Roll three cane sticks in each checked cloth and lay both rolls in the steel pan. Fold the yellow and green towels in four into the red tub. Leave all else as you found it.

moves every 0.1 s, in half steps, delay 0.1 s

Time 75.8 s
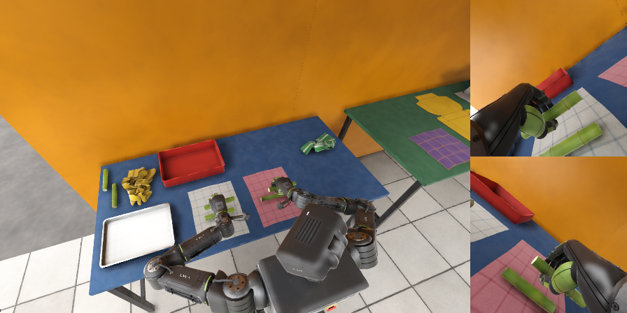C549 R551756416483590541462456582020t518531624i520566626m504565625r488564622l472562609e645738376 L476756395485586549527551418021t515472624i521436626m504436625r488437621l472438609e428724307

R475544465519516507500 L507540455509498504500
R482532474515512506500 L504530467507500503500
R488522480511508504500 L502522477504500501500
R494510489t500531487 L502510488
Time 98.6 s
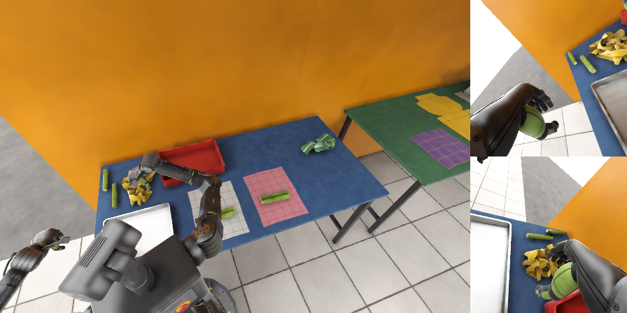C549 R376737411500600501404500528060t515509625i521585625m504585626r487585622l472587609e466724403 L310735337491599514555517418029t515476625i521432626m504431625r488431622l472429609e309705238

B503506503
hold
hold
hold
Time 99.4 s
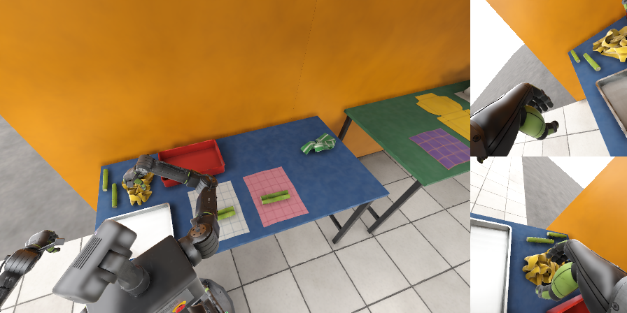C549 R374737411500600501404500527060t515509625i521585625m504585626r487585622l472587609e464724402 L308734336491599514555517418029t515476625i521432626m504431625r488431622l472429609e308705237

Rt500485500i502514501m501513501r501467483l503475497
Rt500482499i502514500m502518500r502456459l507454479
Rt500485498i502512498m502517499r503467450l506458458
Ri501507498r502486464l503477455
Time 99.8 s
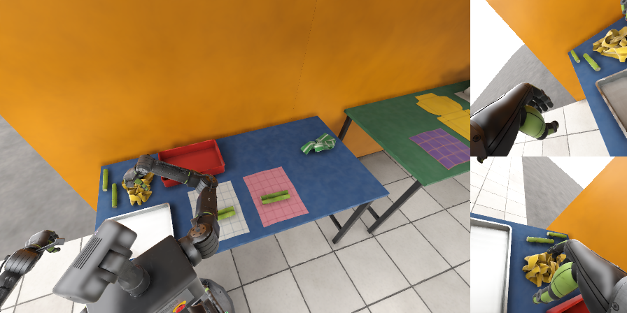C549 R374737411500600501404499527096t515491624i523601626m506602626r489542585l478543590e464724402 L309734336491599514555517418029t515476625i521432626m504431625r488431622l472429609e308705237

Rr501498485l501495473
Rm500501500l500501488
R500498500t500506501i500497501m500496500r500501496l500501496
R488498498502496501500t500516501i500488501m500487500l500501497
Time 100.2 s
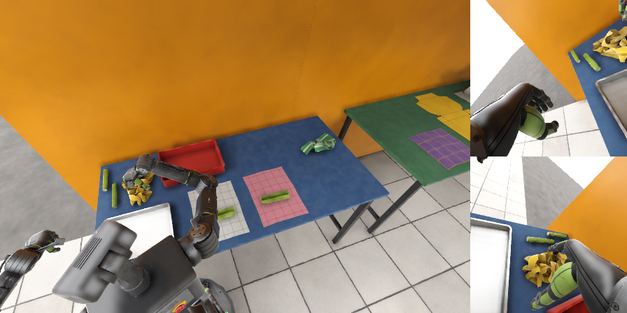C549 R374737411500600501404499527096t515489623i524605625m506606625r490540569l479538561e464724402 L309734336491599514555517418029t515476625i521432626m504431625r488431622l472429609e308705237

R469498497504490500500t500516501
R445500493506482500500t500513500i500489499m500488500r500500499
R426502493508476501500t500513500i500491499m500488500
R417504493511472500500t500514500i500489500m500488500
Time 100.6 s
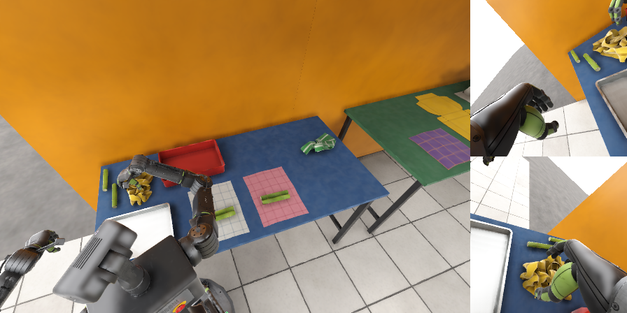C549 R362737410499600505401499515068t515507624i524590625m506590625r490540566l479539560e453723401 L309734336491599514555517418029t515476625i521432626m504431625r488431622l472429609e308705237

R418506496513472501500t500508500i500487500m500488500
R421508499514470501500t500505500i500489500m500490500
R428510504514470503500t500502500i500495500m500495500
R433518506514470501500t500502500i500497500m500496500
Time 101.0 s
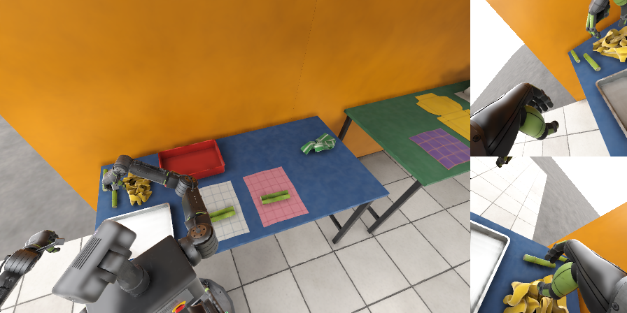C549 R344739411498599514400499493045t515516624i524577625m506577625r490540566l479539560e438719397 L309734336491599514555517418029t515476625i521432626m504431625r488431622l472429609e308705237

R435526511514472501500m500499500r500500499
R443542514514476501500m500498500
R451556515513480501500t500503500i500498500l500500499
R463560518513484501500t500501500i500499500l501500500
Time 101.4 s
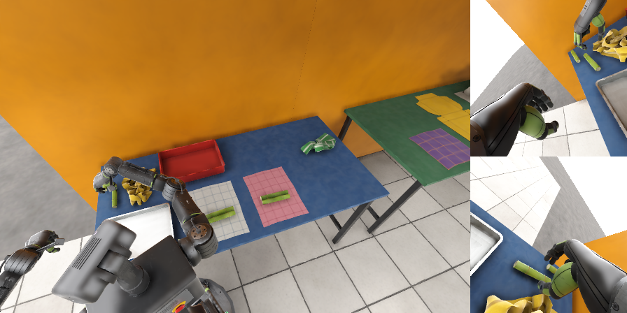C549 R332747414495597522403500476043t515518624i524576625m506575625r490540566l479539560e428718392 L309734336491599514555517418029t515476625i521432626m504431625r488431622l472429609e308705237

R473556515511486500500
R482544512508490501500r500500501
R490530509506494500500
R498516506
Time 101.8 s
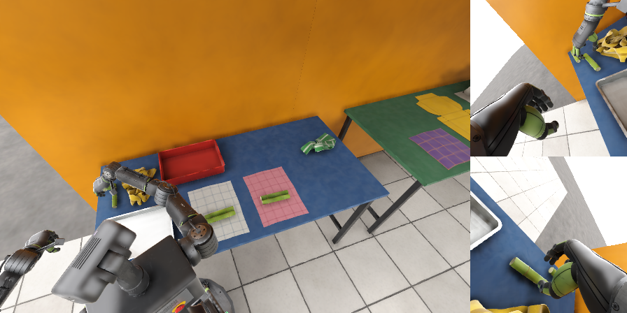C549 R326759417493596528406503466041t515519624i524575625m506575625r490540566l479539560e419718386 L309734336491599514555517418029t515476625i521432626m504431625r488431622l472429609e308705237

hold
hold
hold
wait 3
R505496498
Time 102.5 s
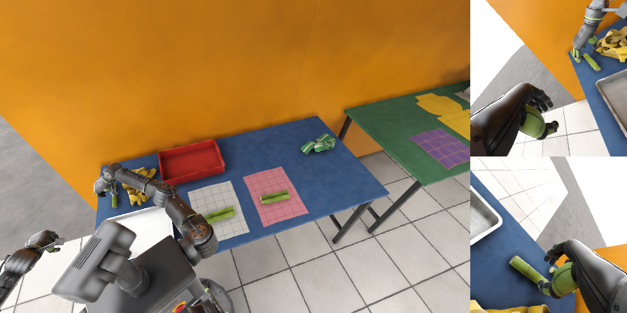C549 R326760418493596528406503466041t515519624i524575625m506575625r490540566l479539560e419718385 L309734336491599514555517418029t515476625i521432626m504431625r488431622l472429609e308705237

hold
R504498500
hold
hold
R503508503501498503500t500502500i500499500m500499500
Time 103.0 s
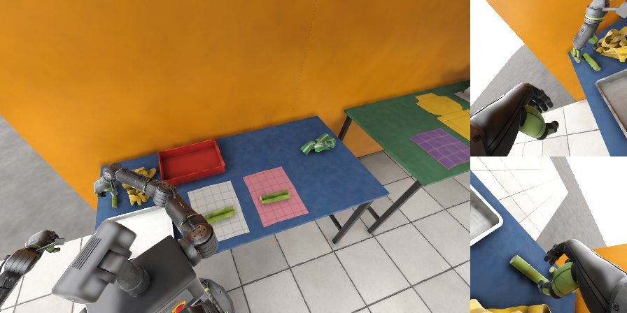C549 R326760418493596528406503466041t515519624i524575625m506575625r490540566l479539560e419719386 L309734336491599514555517418029t515476625i521432626m504431625r488431622l472429609e308705237

R503522508504498506500t501506500i500497500m500498500r500500498l500500498
R502528511506500507500t500503500i500499500m500499500r500500499l500500499
R502526511505500504500t500499500l499500500
R503526510505500504500t500498500r500500501l500500501
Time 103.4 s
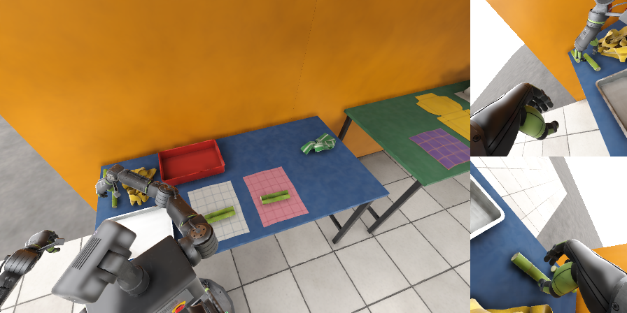C549 R326764419490595531406501466035t515522624i524573625m506573625r490540565l479539559e421721386 L309734336491599514555517418029t515476625i521432626m504431625r488431622l472429609e308705237

R502524507504498506500t500498500
R502514505
R504502501501500503500
hold
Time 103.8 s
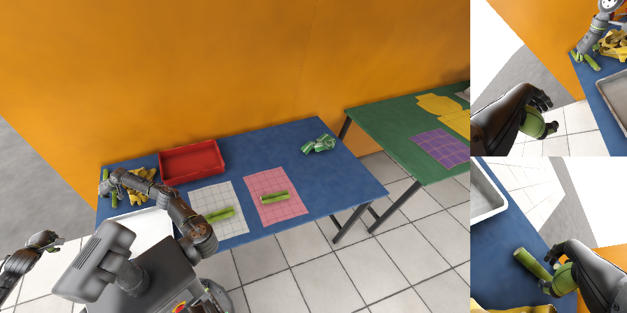C549 R325769421487593533406500465038t515520624i524573625m506574625r490540566l479539560e421724385 L309734336491599514555517418029t515476625i521432626m504431625r488431622l472429609e308705237

hold
hold
R502502501
R501506503
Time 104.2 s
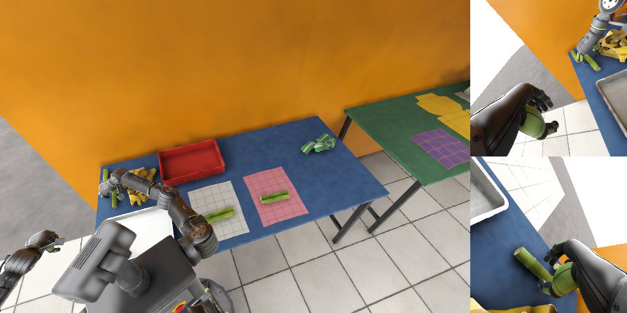C549 R326769421487593533406499465038t515520624i524573625m506574625r490540566l479539560e421725385 L309734336491599514555517418029t515476625i521432626m504431625r488431622l472429609e308705237

R501508503
R503508503
R503508503501502498500
R503508503
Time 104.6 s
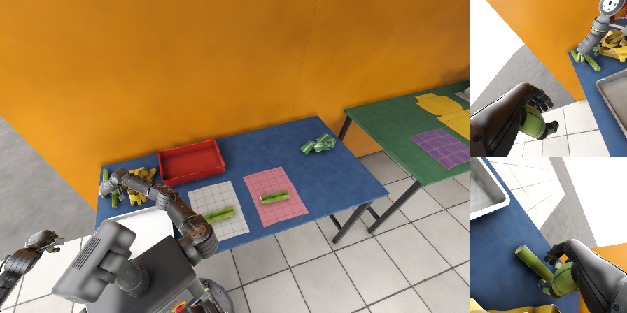C549 R325772422488593534406500465038t515520624i524573625m506574625r490540566l479539560e420725384 L309734336491599514555517418029t515476625i521432626m504431625r488431622l472429609e308705237

R503506503
R503508503
R502508501
R502508501
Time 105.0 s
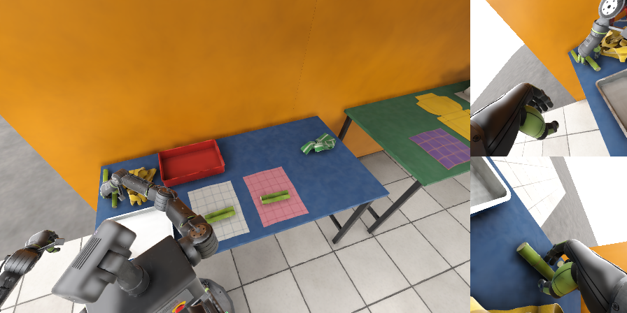C549 R325774423488593534406500466038t515520624i524573625m506574625r490540566l479539560e419724383 L309734336491599514555517418029t515476625i521432626m504431625r488431622l472429609e308705237

hold
hold
hold
Rt500512500i500489500m500489500
hold
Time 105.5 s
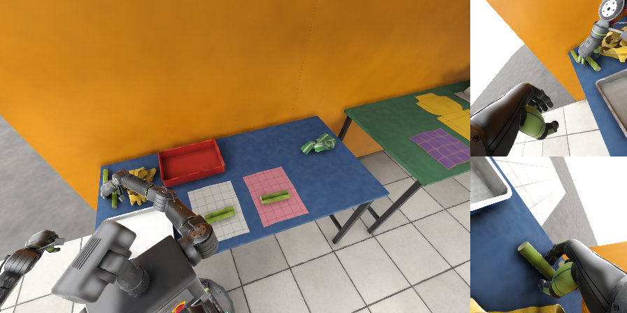C549 R325774423488593534406500466038t515520624i524573625m506574625r490540566l479539560e418724383 L309734336491599514555517418029t515476625i521432626m504431625r488431622l472429609e308705237

Rt500512500i500488500m500488500
Rt500503499i499499499m500499499
Rt501514495i499495498m500496497r500500498l500501498
Rt503524491i498492496m500492495r500500497l501500497
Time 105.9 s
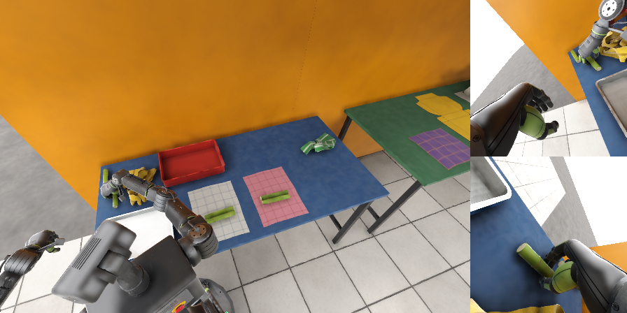C549 R325774423488593534406500466024t515527625i524565626m506566626r490540566l479539560e418724383 L309734336491599514555517418029t515476625i521432626m504431625r488431622l472429609e308705237

Rt503525491i499489496m499490495
Ri498487496m499487495r500500497l501500497
Rr500500497
Rm500488496l500500498
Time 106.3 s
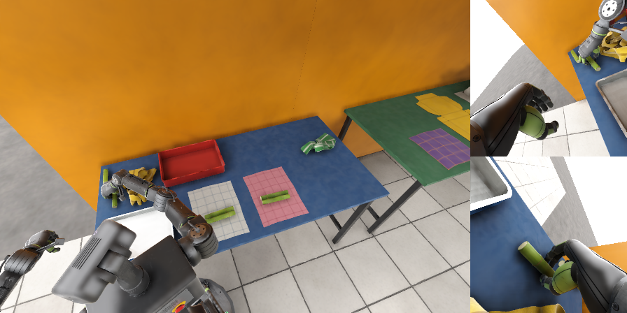C549 R325775423488593534406500466021t515530624i524566625m506566625r490540563l479539557e418724383 L309734336491599514555517418029t515476625i521432626m504431625r488431622l472429609e308705237

Rt502523492r500500497l500500498
hold
Rr500500497l500501498
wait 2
Rr499501499l500501498
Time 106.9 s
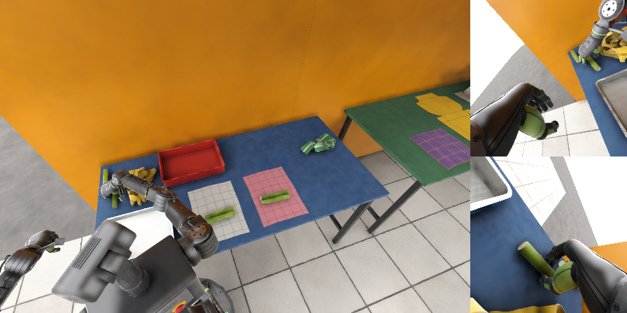C549 R325775423488593534406500466021t515529624i523565625m506565625r490540557l479541552e418724383 L309734336491599514555517418029t515476625i521432626m504431625r488431622l472429609e308705237

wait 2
R503490497r500501499l500501499
R505480498
R506470496
R507464494r500502499
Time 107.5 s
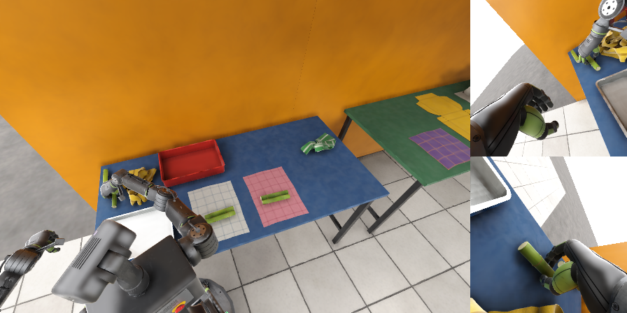C549 R325772423488593534406500466021t515529624i523565625m506565625r490541556l478542551e420724384 L309734336491599514555517418029t515476625i521432626m504431625r488431622l472429609e308705237

R505462493
R505460493
R505460493
R507462494
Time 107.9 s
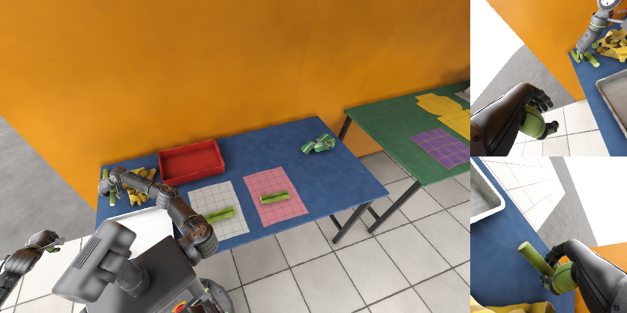C549 R326765422488593534406500466021t515529624i523565625m506565625r490543556l478542550e422723386 L309734336491599514555517418029t515476625i521432626m504431625r488431622l472429609e308705237

R507466494e505484510
R506472496
R503478497
R503482497
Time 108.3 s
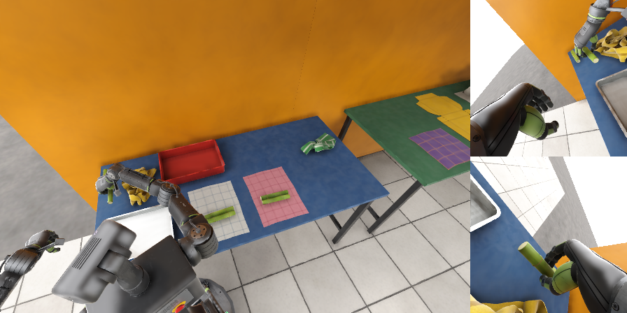C549 R326758421488593534406500466021t515529624i523565625m506565625r490543556l478542550e423720388 L309734336491599514555517418029t515476625i521432626m504431625r488431622l472429609e308705237

hold
hold
hold
R516484493500504500500
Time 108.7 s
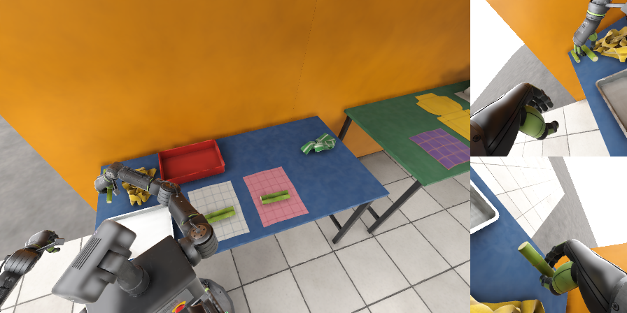C549 R326757421488593534406500466021t515529624i523565625m506565625r490543556l478542550e423720388 L309734336491599514555517418029t515476625i521432626m504431625r488431622l472429609e308705237

R530468484500510500500
R548450476500518500500
R562442473500522500500
R574444475499526502500
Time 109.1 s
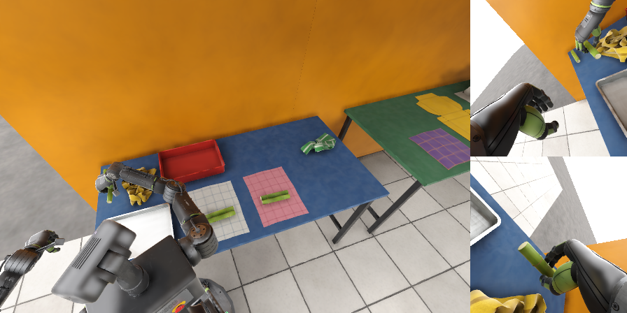C549 R332751418491593535404500473021t515529624i523565625m506565625r490543556l478542550e430721392 L309734336491599514555517418029t515476625i521432626m504431625r488431622l472429609e308705237

R579456479500528500500
R573472488498532499500t501523492i499488497
R565486493498536499500
R563494499498536499500
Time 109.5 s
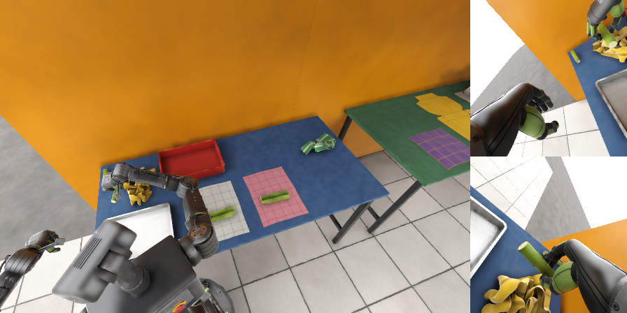C549 R348742413497593536400499494021t515529624i523565625m506565625r490543556l478542550e443722398 L309734336491599514555517418029t515476625i521432626m504431625r488431622l472429609e308705237

R562496501498536499500
R566496502500536500500
R566494502501536498500
R569496505499536497500
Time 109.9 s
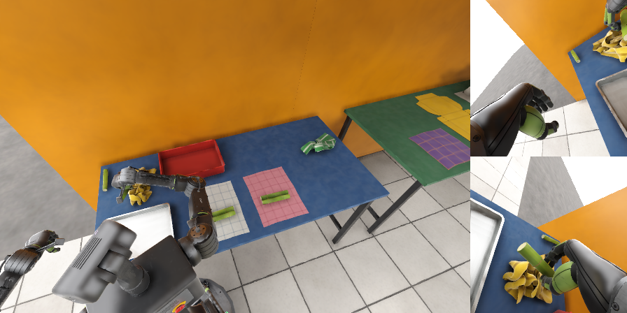C549 R363741413508593535403499524021t515529624i524565625m507566625r490543556l478542550e453725401 L309734336491599514555517418029t515476625i521432626m504431625r488431622l472429609e308705237

R570496508498536499500e534498507
R571496510500536500500e536496507 L502498501
R571496510500536500500
R566498513499532497500
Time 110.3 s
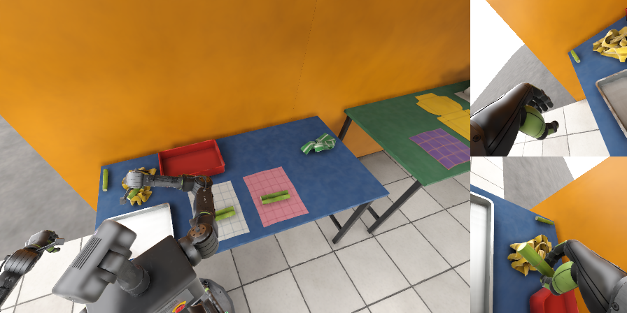C549 R379741415517593532413499550021t515529624i524565625m507566625r490543556l478542550e461725402 L309734336491599514555517418029t515476625i521432626m504431625r488431622l472429609e308706237

R556498511499526497500
R543498510500520500500
R531498508500514500500
R516498502
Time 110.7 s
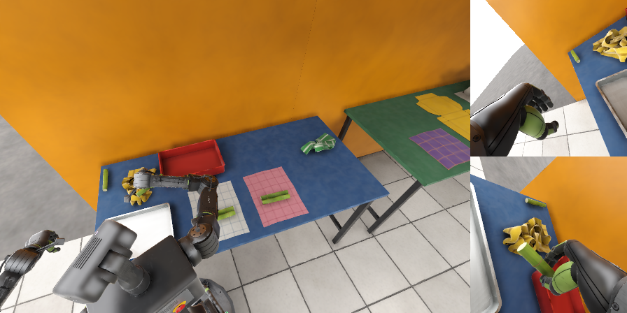C549 R389741417522593528423499564021t515530624i524565625m507566625r490543556l478542550e465725402 L309734337491599514555517418029t515476625i521432626m504431625r488431622l472429609e308705237

R506498500501502498500
hold
hold
hold
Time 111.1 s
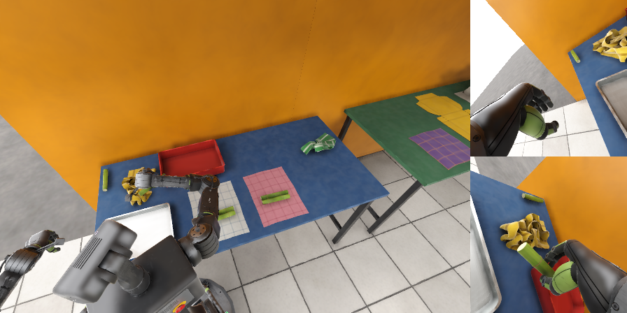C549 R391741417524593527425500566021t515530624i524565625m507566625r490543556l478542550e466725402 L309734337491599514555517418029t515476625i521432626m504431625r488431622l472429609e308705237

hold
Lt500501500i500498500m500499500
Lt499508501i500489502m500494501r500505497l501501500
Lt499521501i501476501m501482502r501519485l503514495
Lt500530500i502471500m502470501r502530464l507530479
Lt501529498i502474497m502470499r502523454l507531461
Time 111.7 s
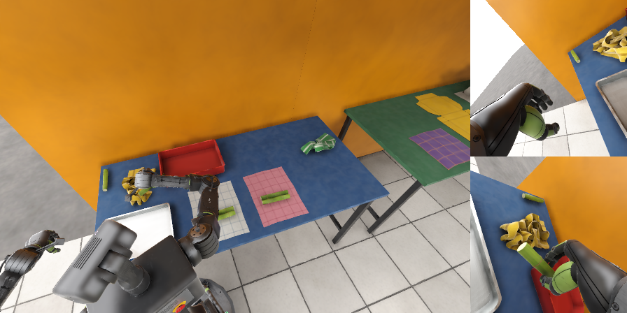C549 R391741417524593527425500566021t515530624i524565625m507566625r490543556l478542550e466725402 L309734337491599514555517418055t514488626i522415628m504420627r488444613l474437607e308705237

Lm502479498r501510461l504517460
Li501493498r501501481l500503474
Lt500503499r500500495l500499487
Lr500500498
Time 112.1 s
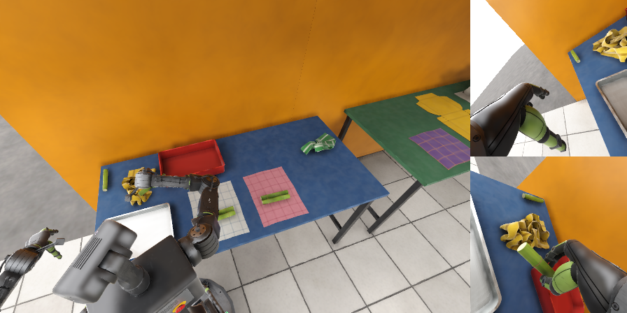C549 R391741417524593527425500566021t515530624i524565625m507566625r490543556l478542550e466725402 L309734337491599514555517418096t515511623i524395624m506394625r490461569l479461564e308705237

Lr500499497l500500496 B500500498
Rt503523492m499488495 B500500491
B500500482
B501500472
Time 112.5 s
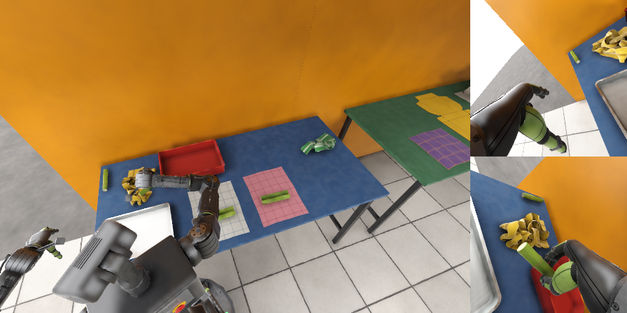C549 R392741417524593527426500567021t515530624i524565625m506566625r490543556l478542550e467725402 L309734338491599514554517418096t515512623i524394624m506394625r490460567l479461560e307705238

R503498499499500502500 B501500463
B501500454
B502500446
R504496500 B502500440
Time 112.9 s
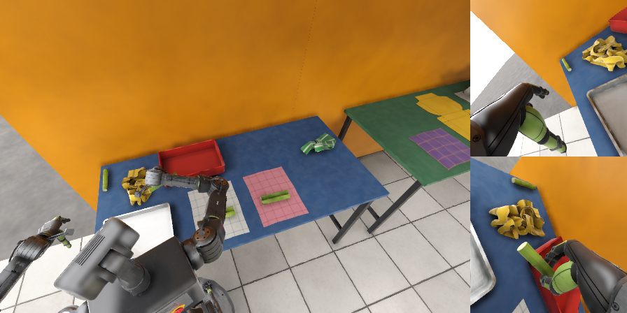C549 R406741421526593524433500574021t515529624i524565625m506565625r490543556l478542550e480725398 L315734351492599515545517412096t515512623i524394624m506394625r490460566l478461559e303706252

B502500434
B502500429
B502500424
B502500422
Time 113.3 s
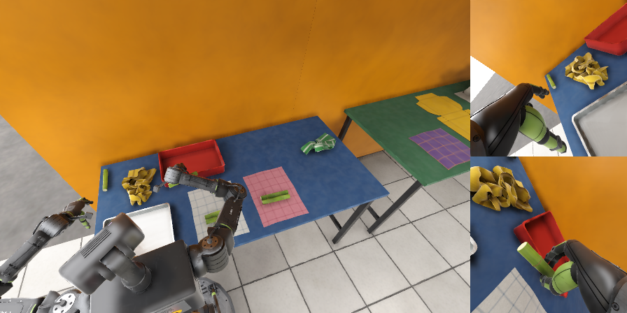C549 R438741425531593517452500588021t515529624i524565625m506565625r490543556l478542550e507725383 L333734377496599516524517404096t515512623i524394624m506394625r490460566l478461559e298705288

B502500420
B503500419
B503500420
B502500422
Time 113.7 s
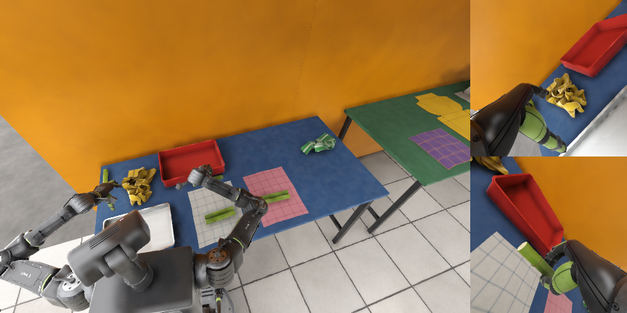C549 R467741421534593510472500596021t515529624i524565625m506565625r490543556l478542550e523725369 L354734397499599517503517401096t515512623i524394624m506394625r490460566l478461559e300705313

R501498498 B502500425
B502500429
B502500435
B502500441
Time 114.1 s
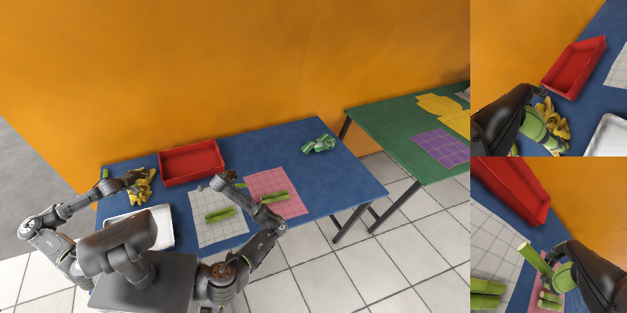C549 R500741409536593502497500600021t515529624i524565625m506565625r490543556l478542550e542725342 L385734414504599516478517404096t515512623i524394624m506394625r490460566l478461559e313705349

B502500448
B501500455
B501500464
B501500473
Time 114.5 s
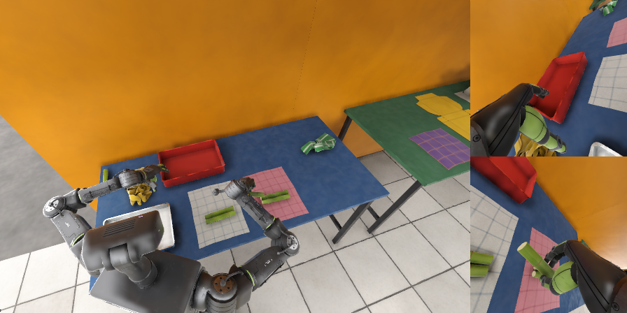C549 R516741400535593497511500599021t515529624i524565625m506565625r490543556l478542550e547725329 L403734420506599516465517408096t515512623i524394624m506394625r490460566l478461559e321705363

B500500483
B500500492
hold
hold
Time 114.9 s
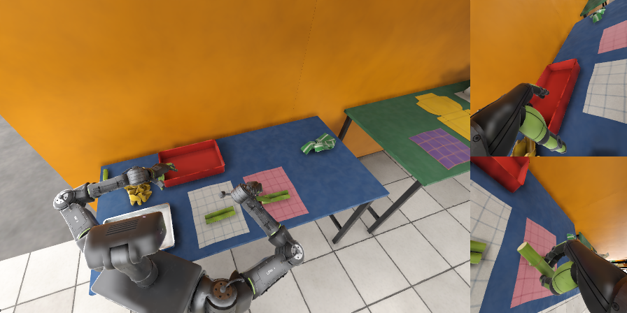C549 R522741394535593495516500599021t515529624i524565625m506565625r490543556l478542550e550725323 L410734422507599515460517410096t515512623i524394624m506394625r490460566l478461559e325705370

hold
hold
hold
L480498496501502503500t500486501i500509501m500509500
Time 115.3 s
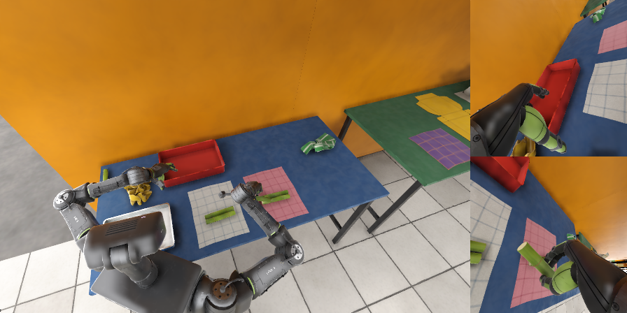C549 R522741395535593495516500599021t515529624i524565625m506565625r490543556l478542550e550725323 L410734422507599515460517410096t515512623i524394624m506394625r490460566l478461559e325705370

L458498497503504503500t500483501i500512501m500512500
L432498497505508504500i500513501m500512500
L415498497504510506500t499488500i500511500m500512500
L406498500503512508500t499485500i500511500m500512500
